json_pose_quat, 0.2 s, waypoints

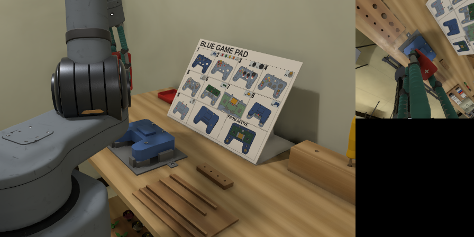R 517 272 226, 16 -3 -99, 93 -32 16, 49. Base. Camera -113 -379 486, 75 53 -41, 58 -82 0
{"arm": {"position": [0.517, 0.272, 0.226], "rotation": [0.060, 0.812, 0.578, 0.056], "gripper": 0.049}, "base": [0.000, 0.000, 0.000]}

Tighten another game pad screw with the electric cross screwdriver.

{"arm": {"position": [0.517, 0.272, 0.223], "rotation": [0.061, 0.812, 0.578, 0.057], "gripper": 0.010}}
